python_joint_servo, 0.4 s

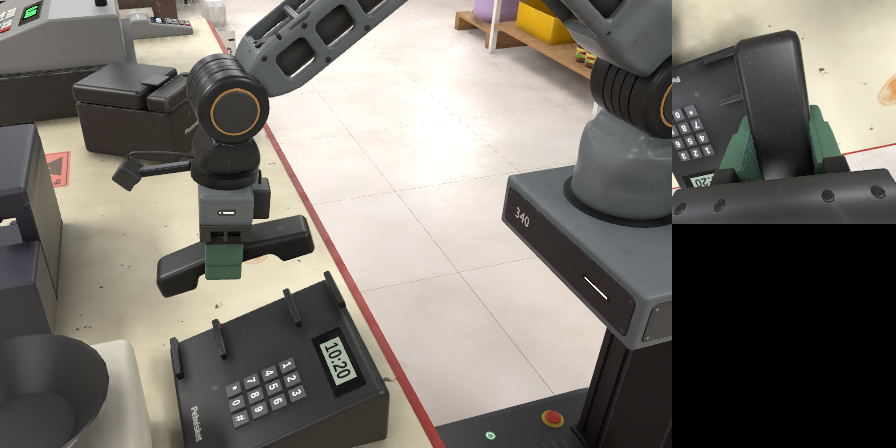R joints -2 42 82 -2 50 10, 616 17 967, 11 -2 -99, -11 -99 1, 40. Torso joints 538. Camera 675 631 1397, -25 -80 -54, -95 30 0
arm.servo_j([-0.039, 0.728, 1.434, -0.034, 0.867, 0.174])
arm.gripper.move(0.040)
torso.move(0.538)

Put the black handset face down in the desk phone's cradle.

arm.servo_j([-0.123, 0.791, 1.404, -0.022, 0.884, 0.140])
arm.gripper.move(0.030)
